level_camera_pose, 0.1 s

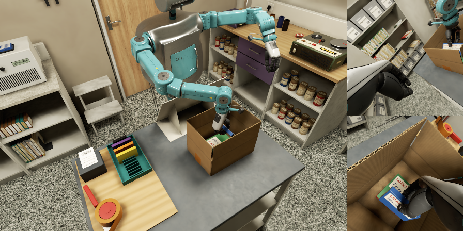R 207 823 742, 50 82 29, -71 57 -41, 12, tips 15 34 124, 21 61 125, 5 62 125. L 455 639 984, 2 100 -9, -26 9 96, 6, tips 15 -36 124, 21 -57 125, 4 -57 125. Base. Camera 972, -5 69 72, 100 7 0
R552706435550582529429557459012t500500500i500500500m500500500 L614660496502600491474509596006t500500500i500500500m500500500 B500500500

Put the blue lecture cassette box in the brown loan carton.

R552716435550582528429557459000t501513496i499491497m500495498
